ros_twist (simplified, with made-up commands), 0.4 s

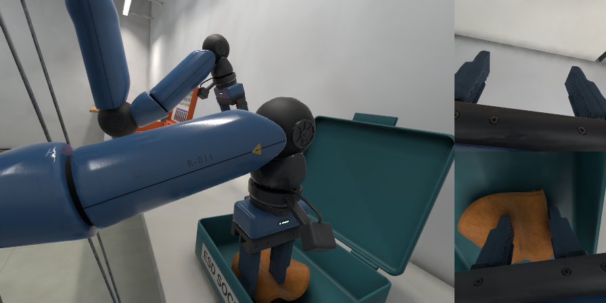R 399 -172 39, 7 1 -100, -98 -19 -7, 44. L 483 248 220, 45 11 -89, -21 98 1, 94. Base. Camera 238 -407 286, 31 92 -23, 95 -29 13

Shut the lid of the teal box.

right_twist: {linear: {x: -0.003, y: -0.001, z: 0.005}, angular: {x: 0.00, y: 0.00, z: 0.00}}
right_gripper: {position: 0.044}
left_twist: {linear: {x: 0.000, y: 0.000, z: 0.000}, angular: {x: 0.00, y: 0.00, z: 0.00}}
left_gripper: {position: 0.094}
cmd_vel: {linear: {x: 0.000, y: 0.000}, angular: {z: 0.000}}
